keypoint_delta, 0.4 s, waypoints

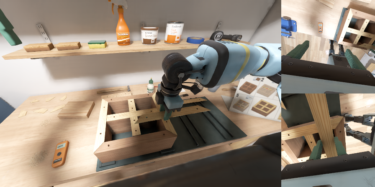R 102 325 254, 0 100 0, 20 0 -98, 37. L -337 40 220, 0 100 0, 98 0 20, 110. Base. Head -12 40. Camera 564, 0 64 77, 100 0 0

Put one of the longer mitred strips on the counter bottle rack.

R363523424506500464492500536 L500500500 B500500500
